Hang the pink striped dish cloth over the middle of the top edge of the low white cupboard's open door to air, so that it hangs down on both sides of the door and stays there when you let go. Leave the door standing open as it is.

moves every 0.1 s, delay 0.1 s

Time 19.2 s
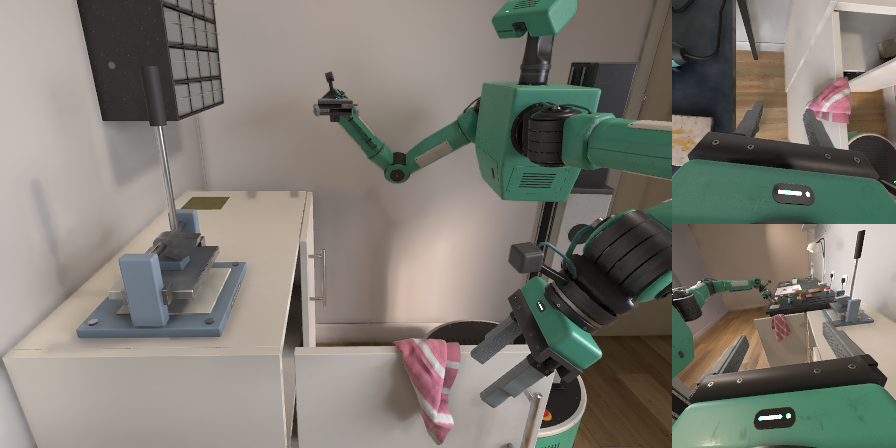C522 R506537557508508401400499491110e565597630 L551592341444582509515499599061e664534380

done
